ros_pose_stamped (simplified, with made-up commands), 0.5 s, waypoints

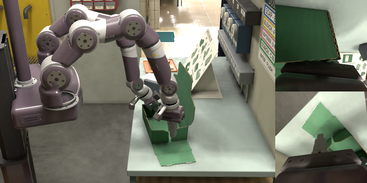R 480 -202 103, 11 3 -99, -73 68 -6, 0. L 531 113 28, 59 10 -80, 11 97 20, 30. Base. Camera 47 -1373 909, 22 87 -44, 97 -26 -3
right_pose: {position: {x: 0.4799, y: -0.2015, z: 0.1033}, orientation: {x: -0.402, y: 0.914, z: -0.007, w: 0.059}}
right_gripper: {position: 0.0000}
left_pose: {position: {x: 0.5306, y: 0.1126, z: 0.0279}, orientation: {x: 0.081, y: 0.946, z: 0.078, w: 0.303}}
left_gripper: {position: 0.0295}
base: {forward: 0.0000, left: 0.0000, turn_left: 0.000}

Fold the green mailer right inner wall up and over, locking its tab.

right_pose: {position: {x: 0.4765, y: -0.2408, z: 0.0825}, orientation: {x: -0.220, y: 0.972, z: -0.007, w: 0.080}}
left_pose: {position: {x: 0.5297, y: 0.1129, z: 0.0197}, orientation: {x: 0.077, y: 0.942, z: 0.083, w: 0.315}}
base: {forward: -0.0001, left: -0.0005, turn_left: 0.001}
